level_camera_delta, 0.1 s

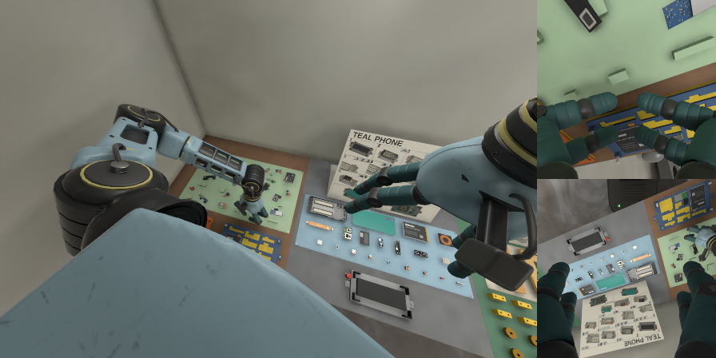R 180 230 78, 0 100 0, -80 0 60, 112, tips 19 -66 131, 19 66 131, -19 66 131, -19 -66 131. L -71 672 263, -11 98 -15, 77 -1 -64, 16, tips 19 16 109, 19 -16 109, -19 -15 109, -19 16 109. Base. Camera 718, 0 84 54, 100 0 0

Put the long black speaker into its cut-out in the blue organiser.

R500500500 L516495554502451500501t500500500i500500500m500499500r500501500 B500500500
